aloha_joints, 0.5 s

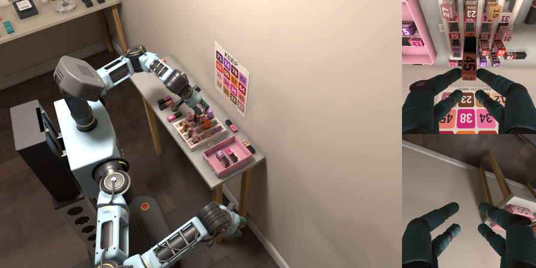R joints 88 114 -75 122 107 -75 -110, 374 -433 186, 41 22 -88, -48 88 0, 27, tips 19 -22 131, 19 21 131, -19 21 131, -19 -21 131. L joints 87 29 -74 111 64 -104 -6, 492 70 185, 46 8 -88, -14 99 1, 18, tips 19 17 131, 19 -17 131, -19 -17 131, -19 17 131. Torso joints 581. Base. Camera 123 -836 1228, 23 58 -78, 91 -42 -4
[1.519, 0.499, -1.294, 1.945, 1.118, -1.808, -0.112, 0.16, 0.019, 0.017, 0.131, 0.019, -0.017, 0.131, -0.019, -0.017, 0.131, -0.019, 0.017, 0.131, 1.540, 1.995, -1.305, 2.130, 1.872, -1.306, -1.922, 0.24, 0.019, -0.022, 0.131, 0.019, 0.021, 0.131, -0.019, 0.021, 0.131, -0.019, -0.021, 0.131, 0.581, 0.000, 0.000, 0.000]

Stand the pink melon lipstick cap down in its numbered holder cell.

[1.427, 0.395, -1.375, 1.877, 1.004, -1.731, -0.062, 0.14, 0.019, 0.016, 0.131, 0.019, -0.015, 0.131, -0.019, -0.017, 0.131, -0.019, 0.017, 0.131, 1.542, 1.999, -1.321, 2.135, 1.868, -1.293, -1.927, 0.24, 0.019, -0.022, 0.131, 0.019, 0.021, 0.131, -0.019, 0.021, 0.131, -0.019, -0.021, 0.131, 0.586, 0.000, 0.000, 0.000]
